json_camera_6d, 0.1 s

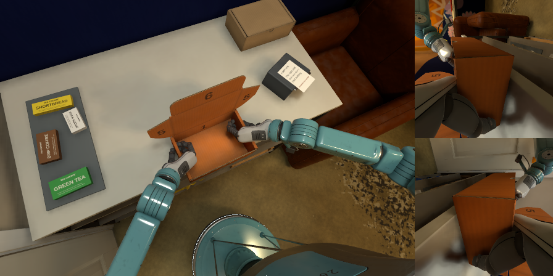R 99 -48 735, -35 -44 83, -91 35 -20, 4, tips 15 36 124, 23 54 126, 5 56 124. L -97 37 691, -38 -42 82, -89 40 -21, 8, tips 15 -35 124, 21 -57 126, 4 -58 126. Base. Camera 1454, 8 -32 -95
{"right": {"position": [0.099, -0.048, 0.735], "rotation": [0.204, 0.825, 0.527, -0.915, 0.352, -0.198], "gripper": 0.004, "thumb": [0.015, 0.036, 0.124], "index": [0.023, 0.054, 0.126], "middle": [0.005, 0.056, 0.124]}, "left": {"position": [-0.097, 0.037, 0.691], "rotation": [0.234, 0.814, 0.531, -0.893, 0.396, -0.213], "gripper": 0.008, "thumb": [0.015, -0.035, 0.124], "index": [0.021, -0.057, 0.126], "middle": [0.004, -0.058, 0.126]}, "base": [0.000, 0.000, 0.000]}

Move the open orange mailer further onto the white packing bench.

{"right": {"position": [0.096, -0.048, 0.732], "rotation": [0.205, 0.824, 0.528, -0.915, 0.353, -0.197], "gripper": 0.000, "thumb": [0.018, 0.059, 0.115], "index": [0.020, 0.040, 0.118], "middle": [0.005, 0.050, 0.122]}, "left": {"position": [-0.100, 0.036, 0.688], "rotation": [0.234, 0.814, 0.532, -0.893, 0.396, -0.214], "gripper": 0.000, "thumb": [0.017, -0.056, 0.117], "index": [0.021, -0.048, 0.122], "middle": [0.004, -0.051, 0.123]}, "base": [0.000, 0.000, 0.000]}
